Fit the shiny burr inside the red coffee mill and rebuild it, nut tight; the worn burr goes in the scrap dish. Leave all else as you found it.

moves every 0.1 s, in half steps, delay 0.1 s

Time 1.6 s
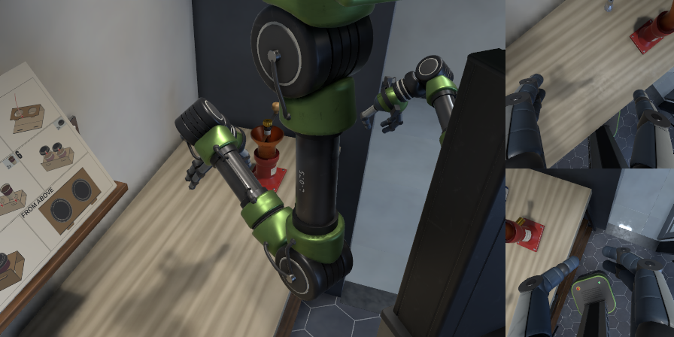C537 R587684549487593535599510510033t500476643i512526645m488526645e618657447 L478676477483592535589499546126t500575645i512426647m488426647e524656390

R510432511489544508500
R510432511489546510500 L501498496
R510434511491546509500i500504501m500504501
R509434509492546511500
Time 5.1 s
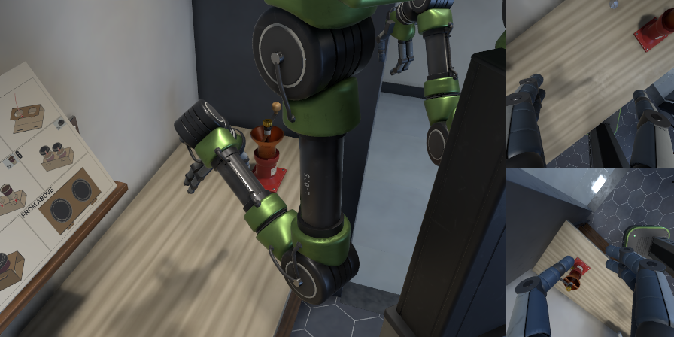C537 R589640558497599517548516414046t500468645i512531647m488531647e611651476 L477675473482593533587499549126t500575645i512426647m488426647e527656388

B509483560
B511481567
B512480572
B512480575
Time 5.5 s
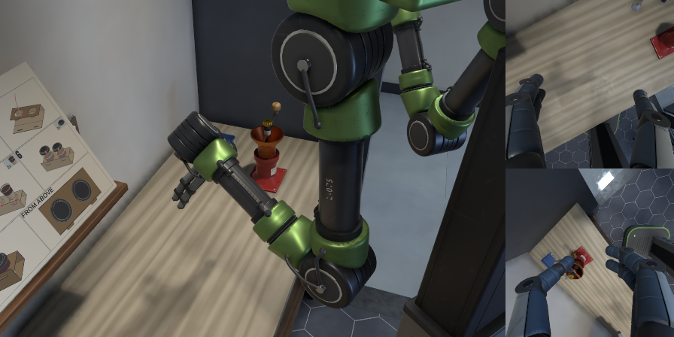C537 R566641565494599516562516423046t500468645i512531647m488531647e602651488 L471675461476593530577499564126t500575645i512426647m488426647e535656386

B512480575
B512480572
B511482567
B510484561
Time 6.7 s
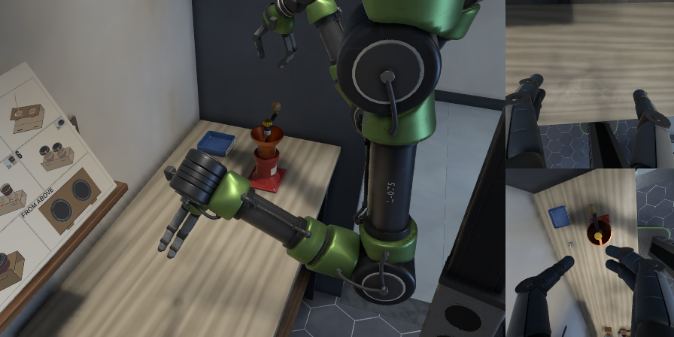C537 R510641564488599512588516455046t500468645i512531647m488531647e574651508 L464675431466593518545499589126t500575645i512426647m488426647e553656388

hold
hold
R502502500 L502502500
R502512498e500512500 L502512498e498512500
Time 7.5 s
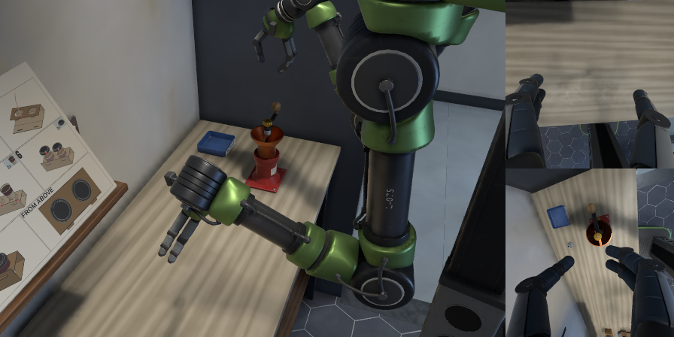C537 R510645564488599512588516455046t500468645i512531647m488531647e574655507 L464679431466593518545499589126t500575645i512426647m488426647e553660388

R502558500e503554495 L502560500e502552500
R502554500e502552498 L502554500e500552500
R502550500e500550500 L502550498e500552500
R502548498e500550500 L502550498e498552500
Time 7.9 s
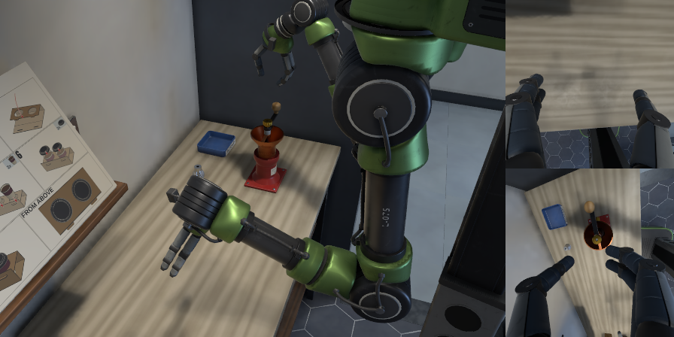C537 R510655564488599512588516455046t500468645i512531647m488531647e575664507 L464690431467593518545499589126t500575645i512426647m488426647e554669388

R502548498e498550502 L502548498e498552500
R502548498e498552500 L502550498e498552500
R502548498e498552500 L502550500e498552500
R502548498e498552500 L502550500e498552500
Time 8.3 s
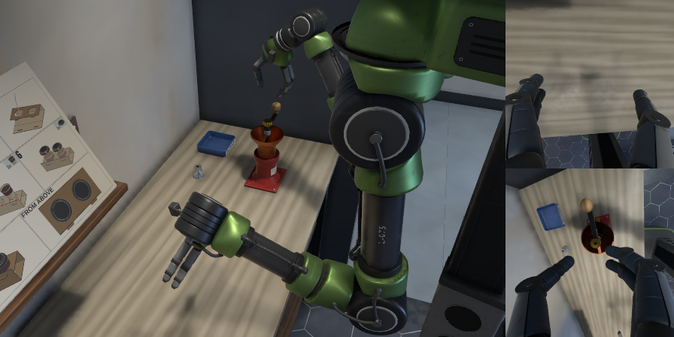C537 R510664564488599512588516455046t500468645i512531647m488531647e575673507 L464698431466593518545499589126t500575645i512426647m488426647e554678388

R502548498e498550502 L502548500e498552500
R502544500e497550505 L502544498e496552501
R502534500e493544507 L502534498e492550501
R502520500e493528507 Le492534501
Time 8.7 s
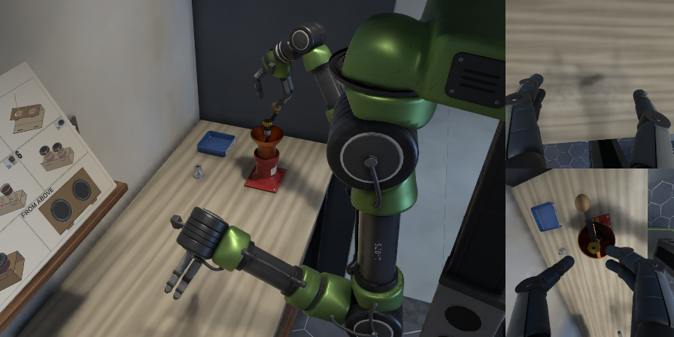C537 R510673564488599512588516455046t500468645i512531647m488531647e575682507 L465707431466593518545499589126t500575645i512426647m488426647e554687388

hold
hold
R504500497 L502502498
hold
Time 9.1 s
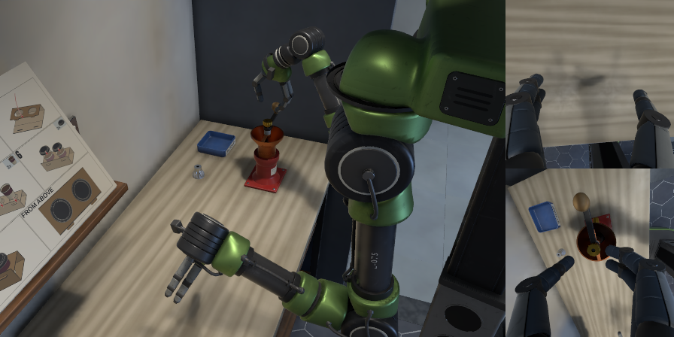C537 R510675564488599512588516455046t500468645i512531647m488531647e574686508 L464709431466593518545499589126t500575645i512426647m488426647e553691388

hold
R495514497495500493500t500502500i500498500m500498500
R489530496488498486500t500504499i500496499m500496499
R485544496480496479500t500517495i500486497m500486497
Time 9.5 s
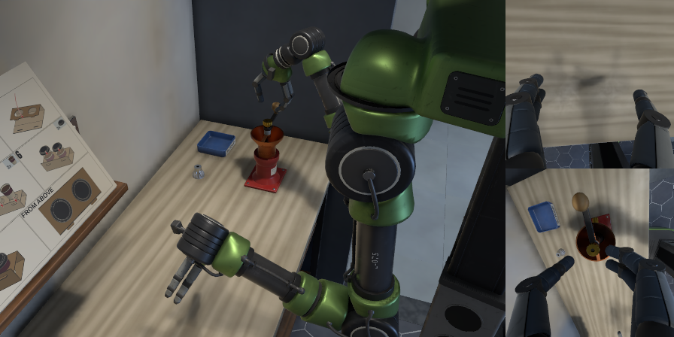C537 R510676564489599511588515455045t500469645i512531647m488531647e574686508 L464710431466593518545499589126t500575645i512426647m488426647e553691388

R488550498478496475500t500504500i500497500m500497500
R493552497483498480500t500516495i500487497m500487497
R498548498490498489500t500493503i500505502m500505502
R502540498
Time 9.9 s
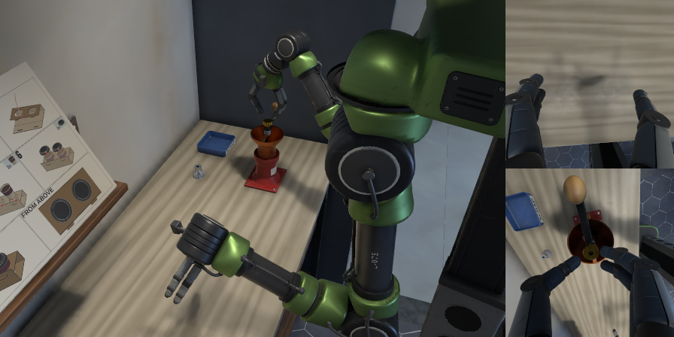C537 R508685563502600499590498456026t500479643i512522645m488522645e570684511 L464710431466593518545499589126t500575645i512426647m488426647e553691388

R504528497
R502516498
Ri500501500m500501500
hold
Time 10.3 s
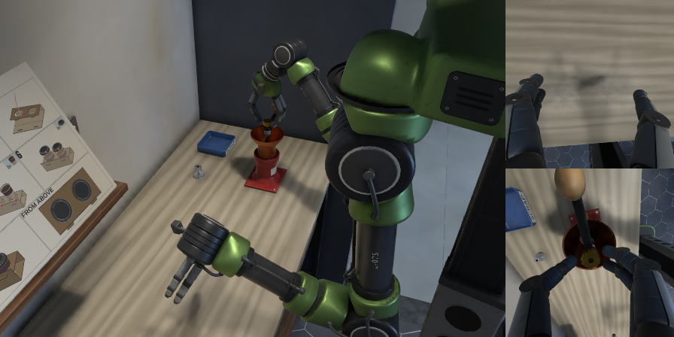C537 R508690563504600498590496456037t500473646i512527647m488527647e572685509 L464710431466593518545499589126t500575645i512426647m488426647e553691388

hold
hold
Rt500505500i500495500m500495500
hold
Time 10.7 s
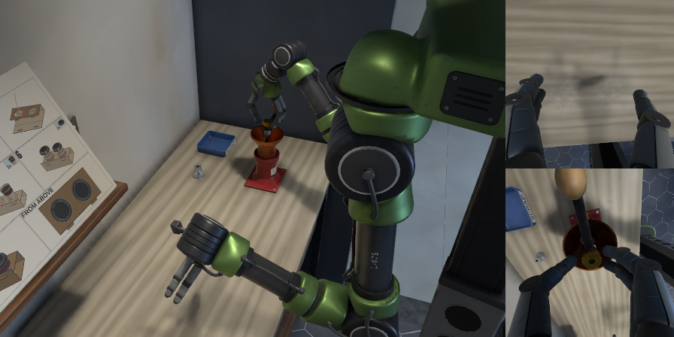C537 R508691563503600498590496456038t500472646i512527647m488527647e572685509 L464710431466593518545499589126t500575645i512426647m488426647e553691388

Rt500506500i500494500m500494500
Rt500506500i500494500m500494500
Rt500505500i500494500m500494500
Rt500506500i500494500m500494500
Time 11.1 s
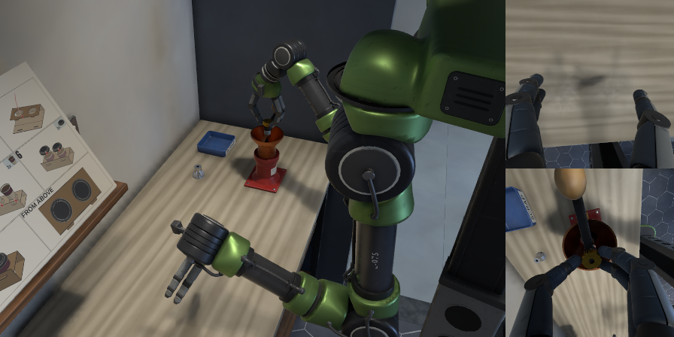C537 R508691563503600498590496456024t500480646i512520647m488520647e572685509 L464710431466593518545499589126t500575645i512426647m488426647e553691388

Rt500501499i500498499m500499499
Rt500513495i500490496m500490496
Rt500525488i500480492m500481492
Rt500532482i500474488m500474488
R502498498500496500500
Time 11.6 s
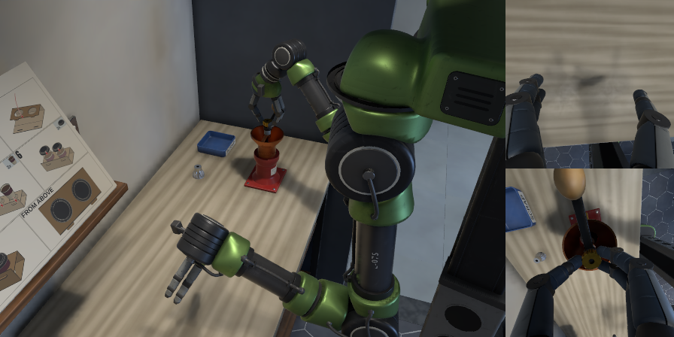C537 R508691563503600498590496456018t500483645i512518647m488517646e572685509 L464710431466593518545499589126t500575645i512426647m488426647e553691388

R504496497500472500500i500474488
R504496497500444500500t500529484
R504496497500424500500
R504496497500418500500
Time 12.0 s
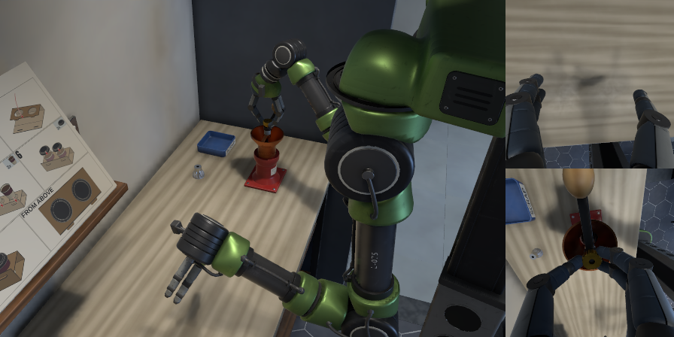C537 R507691563504600498595495469017t500484644i512517646m488517646e572685510 L464710431466593518545499589126t500575645i512426647m488426647e553691388

R504496497500416502500
R504496497500420502500
R504496497500442502500
L502498500
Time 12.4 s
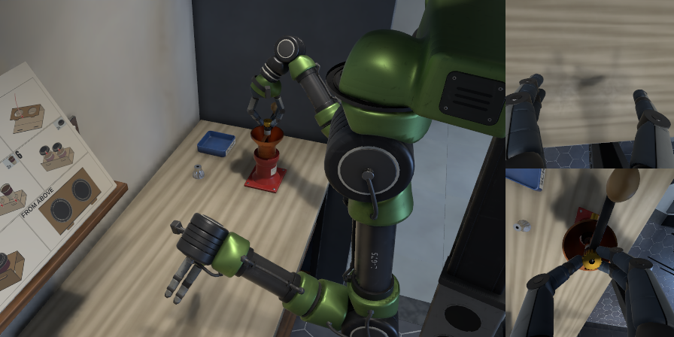C537 R507691563504600501598496518017t500484644i512517646m488517646e571683513 L464710431466593518545499589126t500575645i512426647m488426647e553691388

hold
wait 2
Rt500516493i500486495m500487495
Rt500501500i500499500m500499500
Rt500499500i500501500m500501500
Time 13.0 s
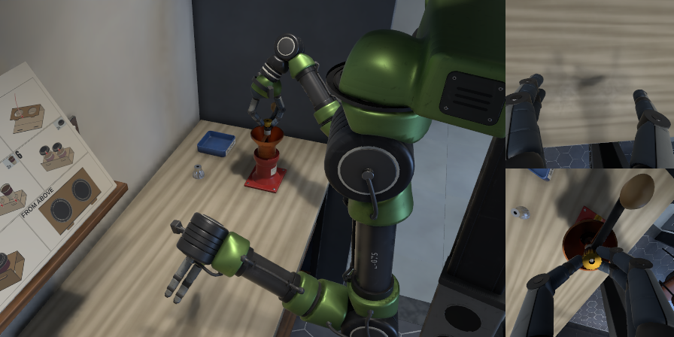C537 R508691563504600501595496530017t500483644i512518646m488517646e570683515 L464710431466593518545499589126t500575645i512426647m488426647e553691388

R502498500t500498500i500503500m500503500
Rt500498500i500504500m500504500
Rt500493500i500508500m500508500
Rt500491500m500507500
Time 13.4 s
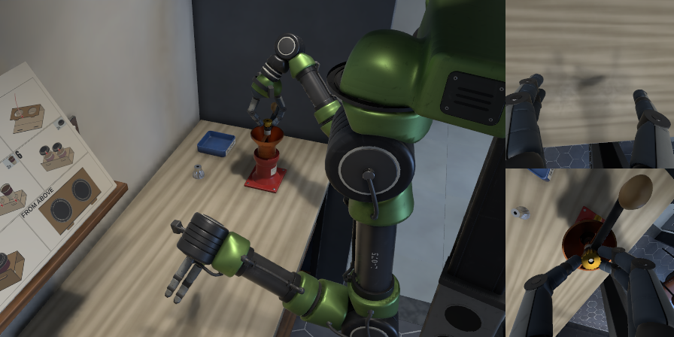C537 R508691563504600501595496530025t500479645i512521647m488521646e570683515 L464710431466593518545499589126t500575645i512426647m488426647e553691388

Rt500494500
hold
hold
R502498498502512500500
R502498498502534500500
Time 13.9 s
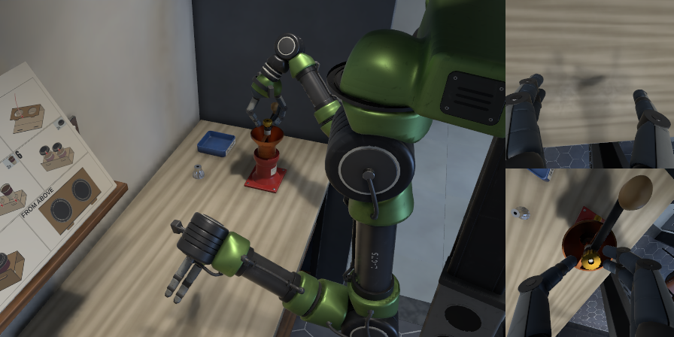C537 R508691563504600501595496530038t500472645i512527647m488527646e570683515 L464710431466593518545499589126t500575645i512426647m488426647e553691388

R502498498502554500500
R502498498502566502500
R495498481502556502500
R484498448500534500500
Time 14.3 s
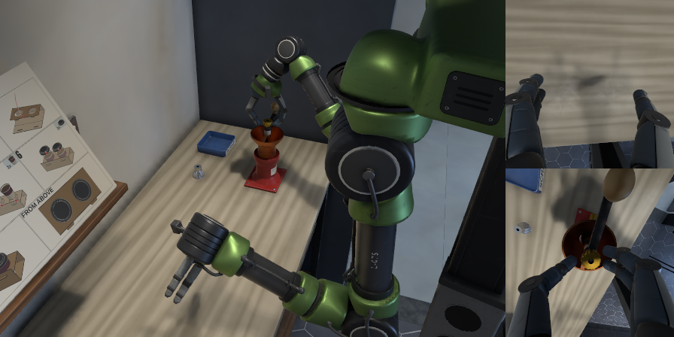C537 R508691563504600501600495504038t500472645i512527647m488527646e571684512 L464710431466593518545499589126t500575645i512426647m488426647e553691388

R474498451
R469498495
R477498546
R493498582
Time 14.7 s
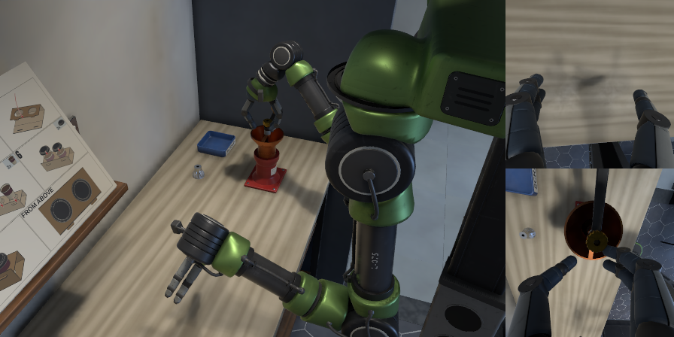C537 R504691557505600500599495489038t500472645i512528647m488527646e571685509 L464710431466593518545499589126t500575645i512426647m488426647e553691388

R514500589i500490498
R536500573500498502500i500486498
R553500540i500494499m500488498
R562498498i500499500m500493499
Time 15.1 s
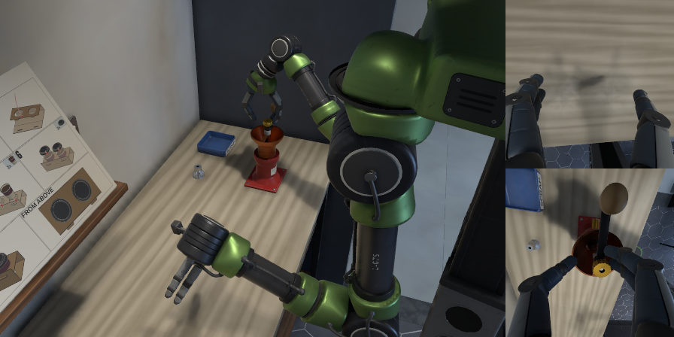C537 R505691570505600500599495489041t500472645i512528646m488532647e569682516 L464710430466593518545499589126t500575645i512426647m488426647e553691388

R558496459m500498500
R538496431
R510498422m500501500
R483500420
